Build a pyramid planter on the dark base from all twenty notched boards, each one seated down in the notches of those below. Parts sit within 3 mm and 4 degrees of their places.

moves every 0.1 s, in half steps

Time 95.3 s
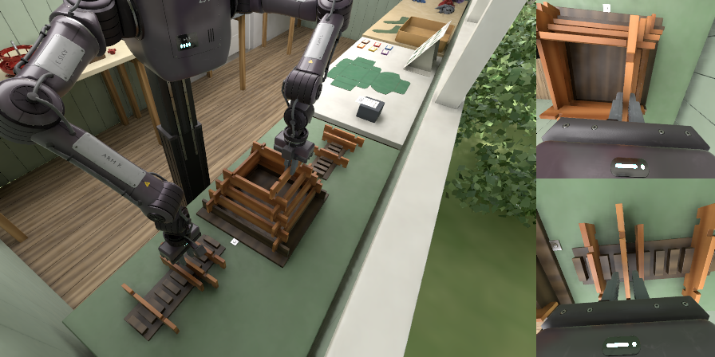C547 R449694347500600500447500415022e398569354 L526653404500600500585500447009e549553469

R500538504 L500516504
R500536502 L500518504
R500530502 L500518504
R498518502498500500478 L500516504
R500508504 L498514504
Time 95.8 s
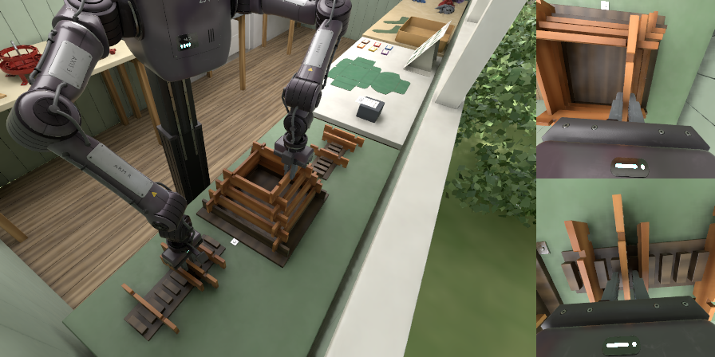C547 R449703347500600500447500415022e402574355 L527658404500600500585500447009e549556468

L498512504
L500510504
L500510504
hold
hold
L500502504500500500513
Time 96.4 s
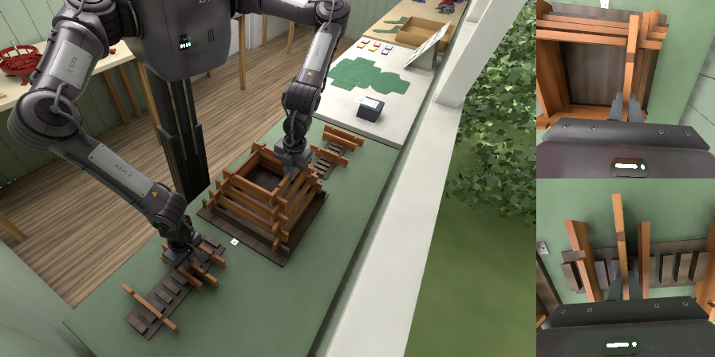C547 R449703347500600500447500415009e402575356 L526660405500600500585500447009e548558468

hold
hold
hold
hold
hold
R498494502 L500494502
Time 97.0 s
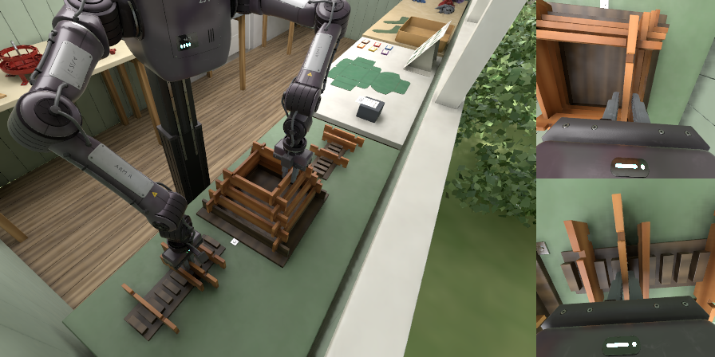C547 R449703347500600500447500415009e402575356 L527660405500600500585500447022e548558468

R498476502 L498474502
R500454502 L500454504500502500500
R502428502 L505446514500512500500
R500408506500504500500 L513450525500522500500e513464523
R505406514500516500500 L526466543500530500500e520468539
